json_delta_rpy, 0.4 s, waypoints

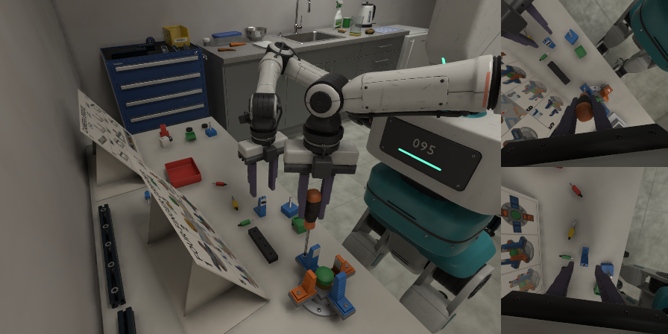R 384 -275 112, 1 0 -100, -100 3 -1, 52. L 402 -53 211, 0 0 -100, -83 56 0, 30. Base. Camera 726 263 636, -40 -71 -57, -86 50 -2

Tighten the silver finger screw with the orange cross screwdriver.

{"right": {"position": {"x": 0.6, "y": -0.2, "z": -0.3}, "rotation": {"roll": 0.0, "pitch": 0.1, "yaw": 0.0}}, "left": {"position": {"x": -0.5, "y": 0.4, "z": -6.0}, "rotation": {"roll": 0.0, "pitch": -0.1, "yaw": -40.1}, "grip": 0.00}}
